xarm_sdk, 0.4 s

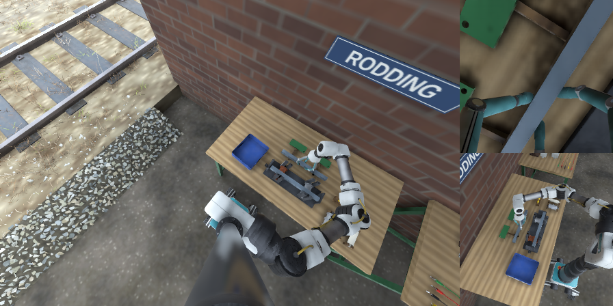R 617 -198 39, 0 0 -100, -100 0 0, 41, tips 0 -11 202, 27 22 200, -27 22 200. Base. Camera 26 25 1119, 28 22 -93, 61 -79 -1
arm.set_servo_cartesian([616.6, -197.8, 38.6, 179.9, 0.0, -90.1])
arm.set_gripper_position(200)
arm.move_thumb(0.0, -11.1, 202.0)
arm.move_index(27.3, 21.6, 200.0)
arm.move_middle(-27.3, 21.7, 200.1)
base.move(0.0, 0.0, 0.0)

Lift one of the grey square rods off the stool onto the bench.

arm.set_servo_cartesian([616.3, -197.2, 32.9, 179.9, 0.0, -90.0])
arm.set_gripper_position(128)
arm.move_thumb(0.0, 5.7, 196.3)
arm.move_index(26.2, 12.1, 198.9)
arm.move_middle(-26.3, 12.2, 199.0)
base.move(0.0, 0.1, 0.0)
